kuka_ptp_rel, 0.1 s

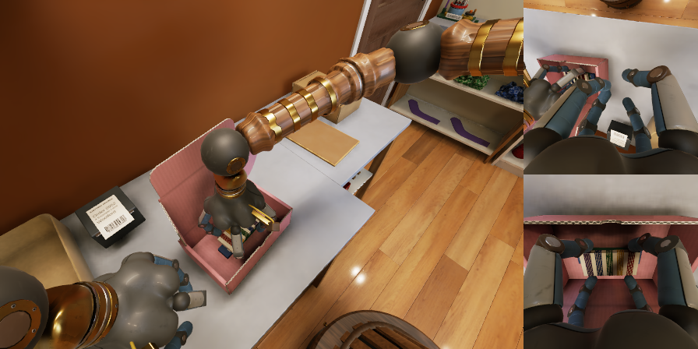R joints 18 68 -99 90 68 -81 28, 625 62 50, 0 0 -100, 66 75 0, 90, tips 0 -55 179, 55 0 178, 0 55 179, -55 0 178. L joints 75 64 -95 122 79 -84 4, 547 253 166, 1 -35 -94, -73 63 -24, 35, tips 0 42 181, 13 0 179, 0 -13 179, -49 1 183. Torso joints 404. Base. Camera 379 229 623, 44 -46 -77, -73 -68 -1

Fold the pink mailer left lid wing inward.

R: PTP_REL {A1 0.21, A2 1.49, A3 0.67, A4 1.47, A5 1.41, A6 -0.99, A7 0.78}
R: GRIP(74.3)
R: SET_thumb({thumb_x 0.0, thumb_y 6.0, thumb_z 0.0})
R: SET_index({index_x -5.0, index_y 0.0, index_z 0.0})
R: SET_middle({middle_x 0.0, middle_y -5.0, middle_z 0.0})
R: SET_ring({ring_x 5.5, ring_y 0.0, ring_z 0.0})
L: PTP_REL {A1 0.29, A2 -0.70, A3 0.13, A4 -1.36, A5 0.80, A6 0.74, A7 -1.77}
L: GRIP(53.2)
L: SET_thumb({thumb_x 0.0, thumb_y 5.0, thumb_z 0.0})
L: SET_index({index_x 8.0, index_y 0.0, index_z 2.0})
L: SET_middle({middle_x 0.0, middle_y -5.0, middle_z 0.0})
L: SET_ring({ring_x -6.0, ring_y 0.0, ring_z 0.0})
SET_torso({t1 1.6})
